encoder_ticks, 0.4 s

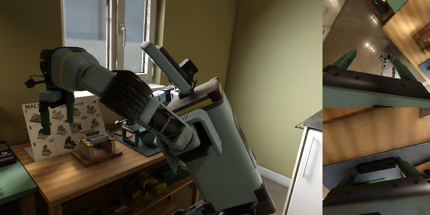R joints 124 53 -106 112 -93 77 0, 478 -262 20, -1 0 -100, 85 -52 -1, 110. L joints -1 135 47 86 126 -96 28, 506 351 338, 0 0 -100, 0 -100 0, 110. Torso joints 344. Base. Camera 32 978 627, 20 -94 -28, -97 -23 7
3462,2654,846,3318,989,2925,2046,110,2032,3581,2586,3030,3482,952,2370,110,344,0,0,2048

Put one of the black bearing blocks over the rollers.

3461,2655,847,3319,988,2925,2046,104,2032,3581,2586,3030,3482,952,2370,110,344,0,0,2048
